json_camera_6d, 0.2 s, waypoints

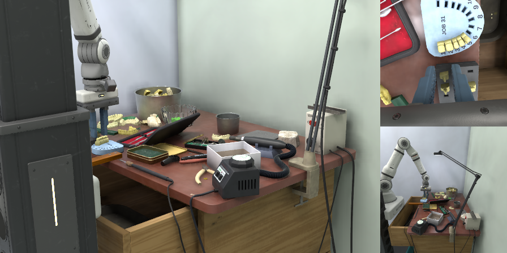R -250 15 1558, 2 96 27, -76 19 -62, 21. Base. Camera 469, -2 -96 -27
{"arm": {"position": [-0.250, 0.015, 1.558], "rotation": [0.645, 0.192, -0.739, -0.764, 0.189, -0.618], "gripper": 0.021}, "base": [0.000, 0.000, 0.000]}

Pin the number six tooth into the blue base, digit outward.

{"arm": {"position": [-0.250, 0.019, 1.559], "rotation": [0.645, 0.192, -0.739, -0.764, 0.189, -0.617], "gripper": 0.021}, "base": [0.000, 0.000, 0.000]}
